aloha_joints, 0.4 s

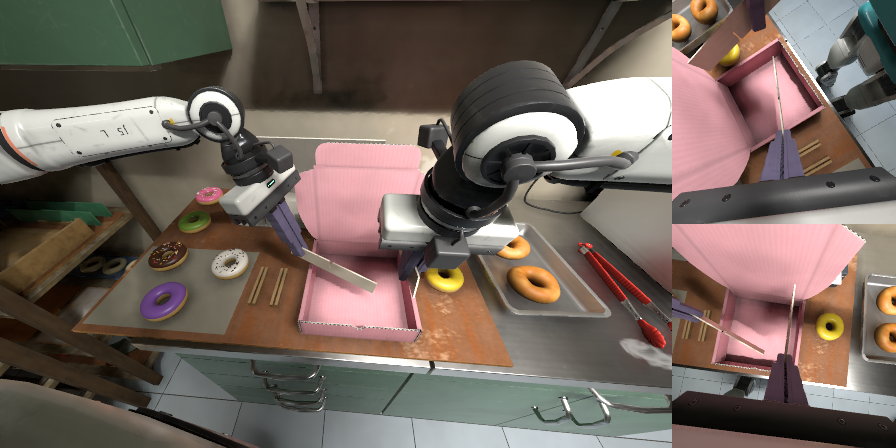R joints 111 23 -91 116 -85 85 -98, 394 -30 179, 25 6 -97, 20 -98 0, 2. L joints 104 58 -94 114 -72 78 -46, 419 175 147, 3 -31 -95, -98 19 -10, 2. Torso joints 376. Base. Head 16 42. Camera 151 23 482, 72 20 -67, 27 -96 0
[1.808, 1.006, -1.649, 1.986, -1.257, 1.353, -0.809, 0.01, 1.935, 0.404, -1.593, 2.032, -1.476, 1.490, -1.709, 0.02, 0.376, 0.000, 0.000, 0.000, 0.275, 0.732]

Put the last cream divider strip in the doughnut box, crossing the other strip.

[1.715, 0.943, -1.739, 2.036, -1.400, 1.090, -0.338, 0.00, 1.884, 0.307, -1.646, 2.054, -1.595, 1.421, -1.581, 0.00, 0.376, 0.000, 0.000, 0.000, 0.273, 0.733]
